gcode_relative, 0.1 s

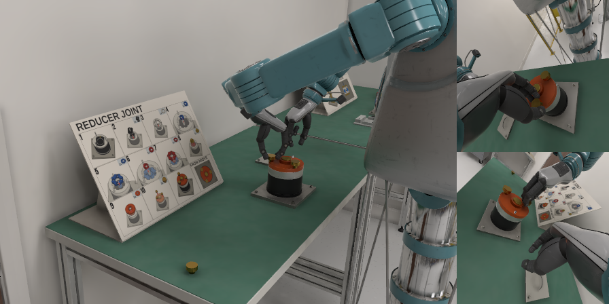R 491 -80 104, 0 0 -100, 25 97 0, 10, tips 16 29 124, 15 65 126, 7 43 74. L 440 94 120, 0 2 -100, 46 89 2, 21, tips 20 -29 123, 24 -63 124, 7 -68 125. Base. Camera -364 1022 589, 68 -64 -36, -68 -73 3

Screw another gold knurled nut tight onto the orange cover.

T1 G91 G1 X0.0 Y0.0 Z0.0 A0.0 B0.0 C0.0 S10.6
T2 G91 G1 X-0.1 Y0.8 Z-0.3 A0.3 B-0.1 C10.7 S20.7
